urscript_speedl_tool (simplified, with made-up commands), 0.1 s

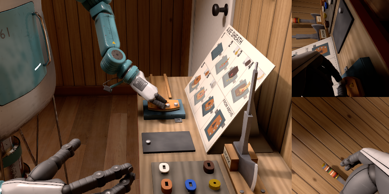R -74 299 386, 65 -9 75, 75 -5 -66, 96, tips 15 -12 123, 21 106 124, 4 106 125. L 52 512 950, 59 72 37, -53 0 85, 1, tips 17 -35 106, 18 -59 108, 6 -44 67. Base. Camera 552, 0 45 89, 100 1 0

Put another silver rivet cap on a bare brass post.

right: speedl(in_tool([0.000, 0.000, 0.000, 0.00, 0.00, 0.00]), a=5)
right: rq_move(0)
right: set_thumb([0.000, 0.000, 0.000])
right: set_index([0.000, 0.000, 0.000])
right: set_middle([0.000, 0.000, 0.000])
left: speedl(in_tool([0.010, 0.001, 0.009, 0.00, 0.00, 0.00]), a=5)
left: rq_move(255)
left: set_thumb([0.000, 0.000, 0.000])
left: set_index([0.000, 0.000, 0.000])
left: set_middle([0.000, 0.000, 0.000])
set_base([0.000, 0.000, 0.00])
